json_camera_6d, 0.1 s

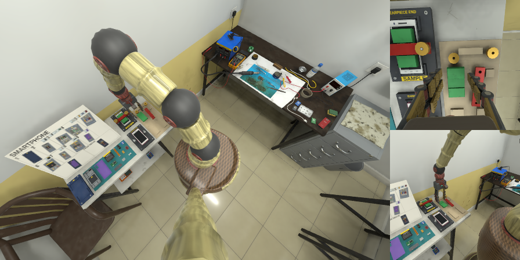R -426 -133 967, 0 37 93, 69 -68 27, 56. Camera 1736, 0 -36 -93
{"arm": {"position": [-0.426, -0.133, 0.967], "rotation": [-0.726, -0.640, 0.251, 0.687, -0.676, 0.267], "gripper": 0.056}}

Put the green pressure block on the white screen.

{"arm": {"position": [-0.428, -0.136, 0.972], "rotation": [-0.726, -0.642, 0.246, 0.688, -0.678, 0.260], "gripper": 0.056}}
